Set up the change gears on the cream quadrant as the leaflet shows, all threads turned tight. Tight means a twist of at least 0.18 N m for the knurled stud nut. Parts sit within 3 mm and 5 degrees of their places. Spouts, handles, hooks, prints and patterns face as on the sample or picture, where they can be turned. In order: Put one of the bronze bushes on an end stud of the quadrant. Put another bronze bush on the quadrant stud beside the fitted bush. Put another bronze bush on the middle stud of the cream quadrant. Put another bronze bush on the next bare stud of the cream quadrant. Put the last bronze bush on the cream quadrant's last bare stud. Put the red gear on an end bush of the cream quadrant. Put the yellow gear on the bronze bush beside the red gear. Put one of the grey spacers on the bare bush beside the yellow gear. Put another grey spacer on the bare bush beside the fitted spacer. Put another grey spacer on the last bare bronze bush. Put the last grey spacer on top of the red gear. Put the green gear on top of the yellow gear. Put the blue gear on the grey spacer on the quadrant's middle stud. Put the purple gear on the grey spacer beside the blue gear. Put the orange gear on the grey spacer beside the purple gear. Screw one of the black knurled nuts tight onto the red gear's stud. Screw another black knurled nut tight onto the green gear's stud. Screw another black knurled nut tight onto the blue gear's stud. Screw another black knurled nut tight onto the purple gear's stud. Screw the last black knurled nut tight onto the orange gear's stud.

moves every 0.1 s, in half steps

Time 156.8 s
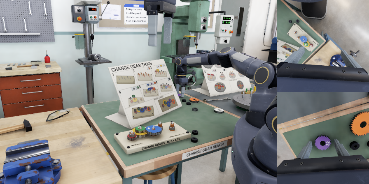C517 R573607598500600500527500404066e622533539 L516508402501600500458500409110e571463347

R501510496500500500500
hold
hold
R501498498500500500460
R501498498500500500460
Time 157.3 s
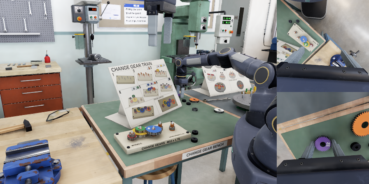C517 R573608598500600500527500404050e622534539 L516508402501600500458500409110e571462347

R501498498500500500490
R501498496500500500490
R501498496500500500490
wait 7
R502498499
hold
hold
hold
R502478494
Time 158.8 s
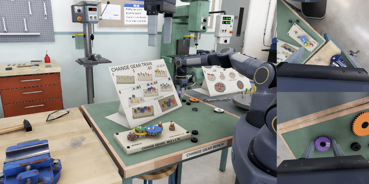C517 R573608598500600500527500404050e622534539 L516508402501600500458500409110e571462347

R504458487
R507440460e542448498
R512438431
R513444410
R510456399
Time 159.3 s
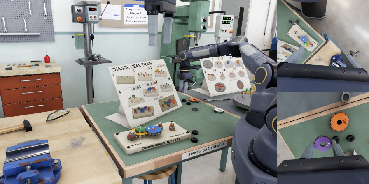C517 R575595583500600501527501404050e634519537 L517508402501600500458500409110e571463347

R506464392e548434476
R503468388e541440474
R499470389e526446474
R491474387e514448473
R480480390e498458479
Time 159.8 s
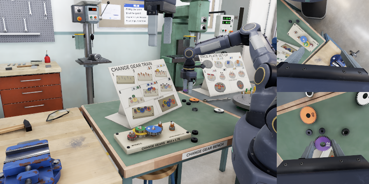C517 R574588555500600501527501404050e643503530 L516508402501600500458500409110e571463348

R468484393e486468483
R457488398e472480490
R447492402e458490494
R440498406e446500501
R435502408e437506503
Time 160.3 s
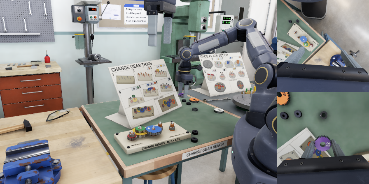C517 R561587529500600500527500404050e635498527 L516508402501600500458500409110e571463348

R434506410e430510503
R437508409e427514500
R439506408500496500500e426516497
R442506404500490500500e425516493
R447502403500486500500e427512487
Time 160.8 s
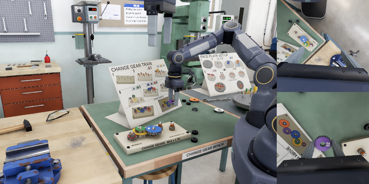C517 R544589505500600500532500405050e616501527 L516508402501600500458500409110e571463348

R450498398499484502500e424514482
R454492399499484502500
R455490397500482500500
R457490398500482500500
R460490401500484500500e429516465
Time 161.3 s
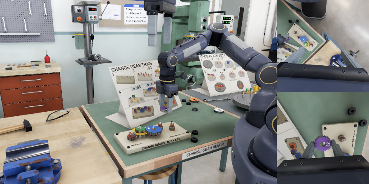C517 R532587479500600500546500411050e596503519 L516508402501600500458500409110e571462347

R465498407499484502500
R467506413499484502500
R477516437498484499500
R489522466500484500500
R498518487
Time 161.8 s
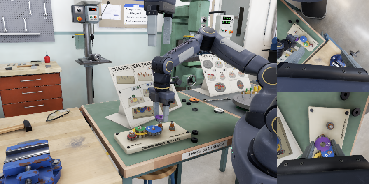C517 R526591462500600501558500419050e582508511 L516508401501600500458500409110e571463347

R501506498499496502500
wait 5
R502498501
hold
hold
R502504501500496500500
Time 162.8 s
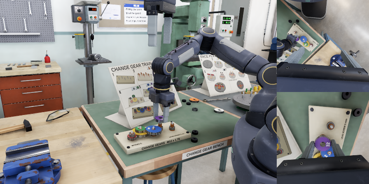C517 R525592463500600500559500419050e582508511 L516508402501600500458500409110e571463347

R502512501500492500500
R502516501500494500500
R502514501
R502510501
R502508501
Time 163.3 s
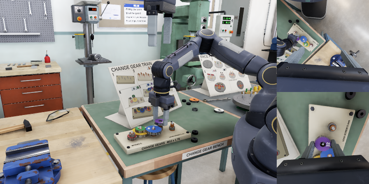C517 R525596463500600500562500421050e581510512 L516508402501600500458500409110e571463347

R502506501
R504504501
R504504501e497512503
R504506501
R502510501
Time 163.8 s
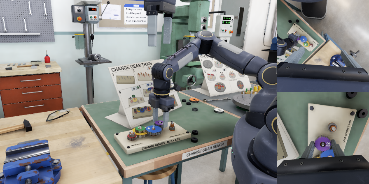C517 R525598463500600500562500421050e580512512 L516508401501600500458500409110e571463347

R499510502
hold
R502500501
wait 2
R502500501500500500510
R502500501500500500509
hold
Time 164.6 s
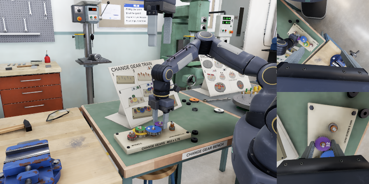C517 R525599463500600500562500421050e580513512 L516508401501600500458500409110e571463347

hold
hold
R502480499
R504458501500500500519
R513448518500498500500
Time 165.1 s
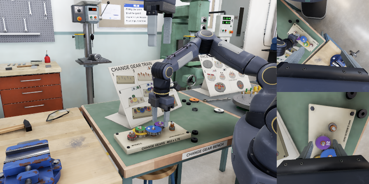C517 R525595463500600500562500421059e581511512 L516508402501600500458500409110e571463348

R527452543
R543468569e564478539
R554486588500498500500e578484547
R558502596e582490547
R559506598e586490541
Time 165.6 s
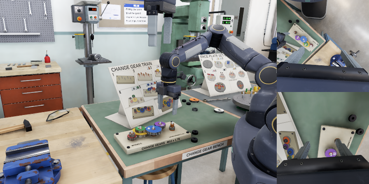C517 R535588479500600500563500422078e599505522 L516508402501600500458500409110e571463347

R560506596e586490533
R560506596500498500500e584492526
R561506599e583494522
R560506596e579494516
R558506594500498500500e573498513
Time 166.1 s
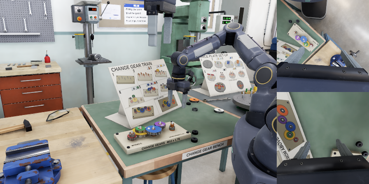C517 R552591508500600500564500423078e621502529 L516508402501600500458500409110e571463348

R558506596e570500510
R560508596e565500504
R561508599502498499500e562502503
R560506596e555506503
R560506596e551510502
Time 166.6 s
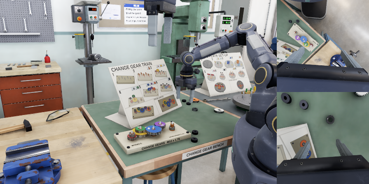C517 R567593534500600500565500424078e639503530 L516508402501600500458500409110e571462348

R560506596500498500500e545514503
R560506596e541516503
R558506596e534518504
R558506596e527522506
R556508593502498501500e525526507
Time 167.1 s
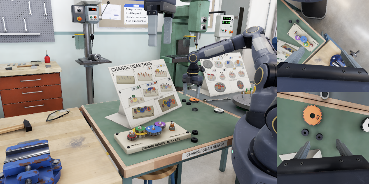C517 R582595559500600499566500425078e649507531 L516508402501600500458500409110e571463348

R554510588e518528509
R543514567e510526509
R527516543500498500500e504522507
R515510521e500516506
R505502506
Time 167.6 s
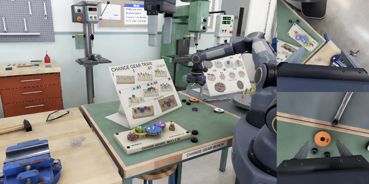C517 R592599575500600499567500426078e652513533 L516508402501600500458500409110e571463348

hold
hold
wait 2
R499496496
R498496493
hold
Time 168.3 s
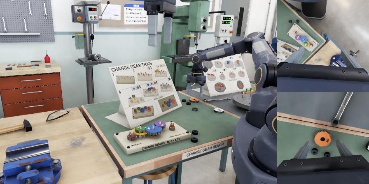C517 R591598575500600500567500426078e652513533 L516508402501600500458500409110e571463348

hold
hold
R501512498
R500526500
R501534498
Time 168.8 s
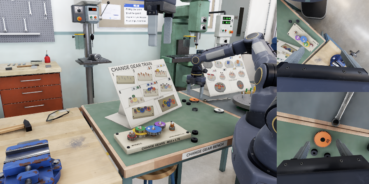C517 R591601575500600500567500426078e652515534 L516508402501600500458500409110e571463348

R501536498500500500488
R501530498
R501522498
hold
hold
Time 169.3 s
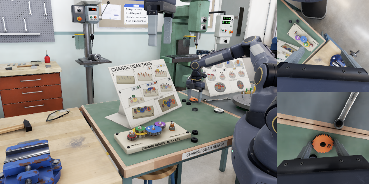C517 R591608575500600499567500426066e651518535 L516508402501600500458500409110e571463348

hold
R501498498502500501460
R501498498502500501460
R502498499500500500490
R503498497500500500490
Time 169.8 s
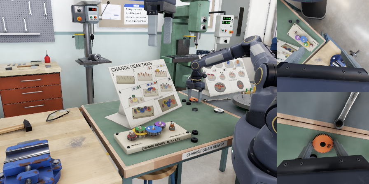C517 R591608575500600500567500426062e651518535 L516508402501600500458500409110e571463348

R501498496500500500490
R501498498
hold
hold
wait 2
R501478496
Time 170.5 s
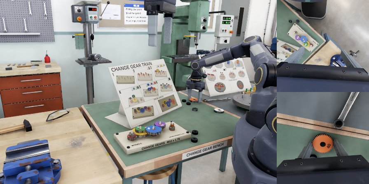C517 R591608575500600499567500426062e651518535 L516508402501600500458500409110e571463348

R498456491e507478492
R489438474502502501500e506464487
R479438450e501456484
R467452426e492456483
R458470407e487462486
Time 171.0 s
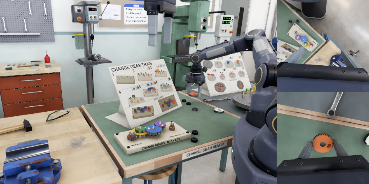C517 R587596566500600501567501425062e652509531 L516508402501600500458500409110e571463348

R455482397498502499500e481468488
R455488397e476474491
R456490400500502500500e471478494
R455490397e466480494
R456490400500502500500e461484497
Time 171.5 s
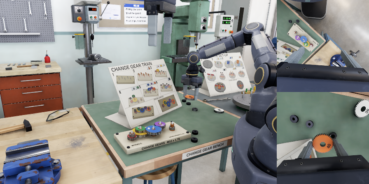C517 R575593540500600501566500425062e645502529 L516508402501600500458500409110e571463348

R453490397e455488497
R454488401e451490498
R454490399500502500500e447494497
R456490400e442496498
R456490400e437500496
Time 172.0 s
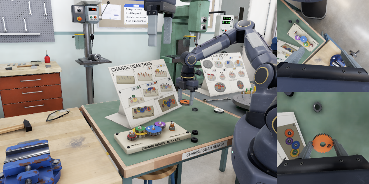C517 R564591516500600501564500423062e632499528 L516508402501600500458500409110e571463348

R456490400
R456492400498502501500
R455490397
R455490402500502500500e418510482
R454490399e412514479
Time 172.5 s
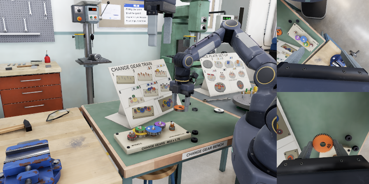C517 R550589487500600500563500423062e612500524 L516508402501600500458500409110e571463348

R454490399500502500500e413514471
R457494404e416512465
R462502416e426514466
R472510438499502502500
R484516462
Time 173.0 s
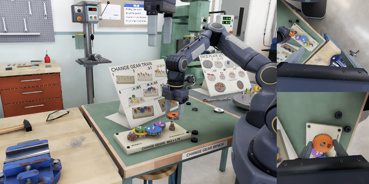C517 R540590465500600500562500422062e591503516 L516508401501600500458500409110e571463347

R496512484
hold
hold
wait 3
R501498502
hold
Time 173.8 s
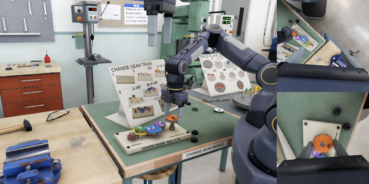C517 R539592463500600500562500421062e589504515 L516508402501600500458500409110e571463347

hold
hold
R502504499500498500500
R502512499500496500500
R502516499500496500500
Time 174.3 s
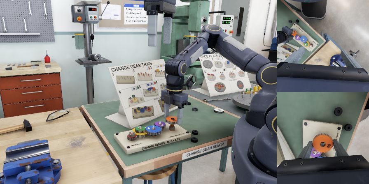C517 R539593463500600500563500423062e589505516 L516508402501600500458500409110e571463347

R502514499
R502510499
R502508499
R502506499
R504504499
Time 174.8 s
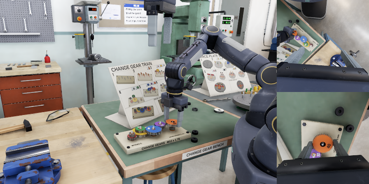C517 R539596463500600500564500423062e588506516 L516508402501600500458500409110e571463347

R504504501
R502506501
R502508501
R502508499
R502506499
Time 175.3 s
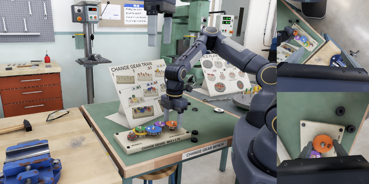C517 R539598463500600500564500423062e587507516 L516508402501600500458500409110e571463347

hold
hold
R502500501500500500510
R502500501500500500509
hold
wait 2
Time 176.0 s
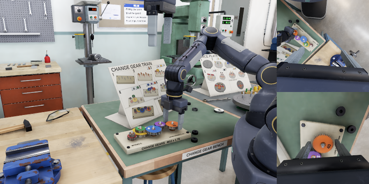C517 R539599463500600500564500423071e587508516 L516508402501600500458500409110e571463347

hold
R502490499
R502474499e508494502
R503464497500492500500
R505464497500480500500
R510470495500468500470
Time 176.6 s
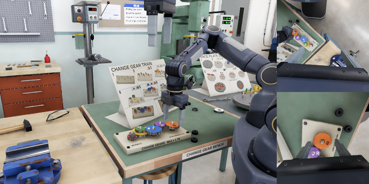C517 R539593463500600500568500427071e589506516 L516508402501600500458500409110e571463347

R518478489500464500500
R525488484500464500500
R531494480500464500500
R536502475500464500500e499506504
R542508470500464500500e495510503
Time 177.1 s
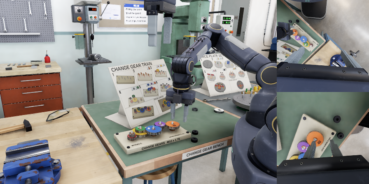C517 R545590458500600500588500453041e590504516 L516508402501600500458500409110e571462347

R546514470500464500500
R544516471500466500500
R541518472500464500500
R534516476500466500500
R531516480500464500500
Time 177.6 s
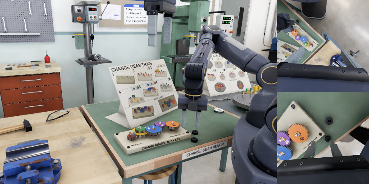C517 R555594452500600500598500481041e588506516 L516508401501600500458500409110e571462348

R524516482500464500500e485520500
R518514487500464500500
R510512493500464500500
R507508496500472500500
hold
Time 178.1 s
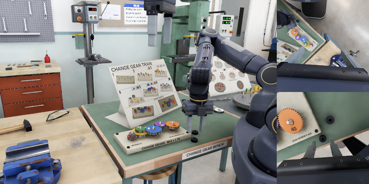C517 R560598448500600500599500515041e585509515 L516508402501600500458500409110e571463348

R502500499500496500500
hold
hold
R500512500
R500526500
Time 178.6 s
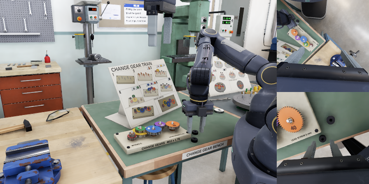C517 R560599448500600500599500517041e585510515 L516508402501600500458500409110e571463348

R501536498
R502536499500502500488
R502530501e489526503
R502522501500500500500
R502512501
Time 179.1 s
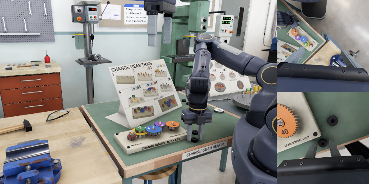C517 R560608448500600500599500516029e581516515 L516508402501600500458500409110e571462348

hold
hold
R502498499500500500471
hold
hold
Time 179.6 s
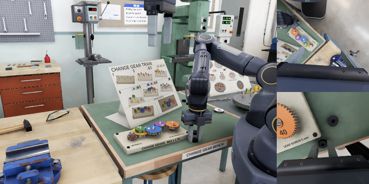C517 R560608448500600500599500516025e581516515 L516508402501600500458500409110e571462347

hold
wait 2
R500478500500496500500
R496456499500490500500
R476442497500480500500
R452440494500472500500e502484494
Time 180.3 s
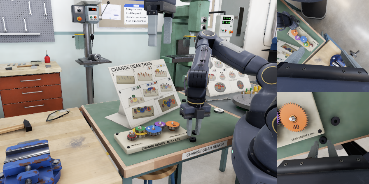C517 R556599448500600500596500527022e583512515 L516508402501600500458500409110e571462347

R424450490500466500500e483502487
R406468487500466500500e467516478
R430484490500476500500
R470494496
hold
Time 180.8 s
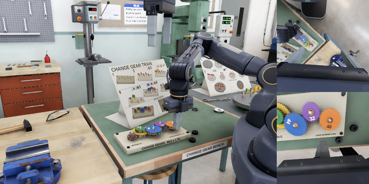C517 R540593446501600500589499545000e578513511 L516508401501600500458500409110e571463348

hold
hold
R522502502500488500540
R544506505499474502540
R566510509499468502540
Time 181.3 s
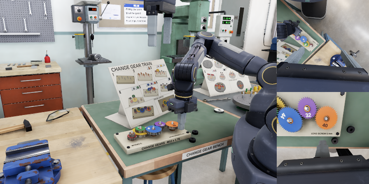C517 R546594447500600500583500556000e580513512 L516508401501600500458500409110e571463347

R576514510500468500540e530500527
R564518508500468500540e521508523
R543520504500470500540
R520512502500482500533
hold
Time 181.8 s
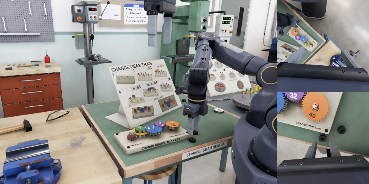C517 R558598448499600500568500573040e584514517 L516508402501600500458500409110e571462348

hold
R502500499500500500500
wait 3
R500512500
R498526499
R499534498
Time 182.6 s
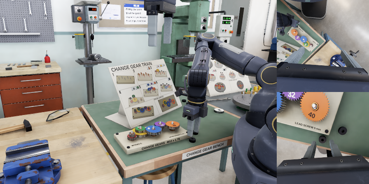C517 R558601448500600500568500573040e583515517 L516508402501600500458500409110e571462347

R501536498500500500488
R502530499
R502522501e493522502
R502512501
hold
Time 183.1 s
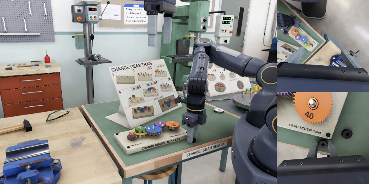C517 R557608448500600500568500573028e581521517 L516508402501600500458500409110e571462347

hold
R502498499500500500472
hold
hold
hold
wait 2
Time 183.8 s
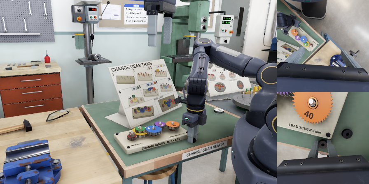C517 R558608448500600500569500573024e581521517 L516508402501600500458500409110e571462347

R500478500500496500500
R496458499500490500500
R478442498500480500500
R456440495500472500500
R427450492500466500500e482498482
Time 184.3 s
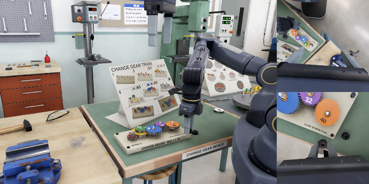C517 R551597447500600500556500583024e582515516 L516508402501600500458500409110e571462347

R408466488500466500500e466516474
R398478487500466500500e456526466
R398482487500466500500
R398486487499466502500
R397486489501466502500
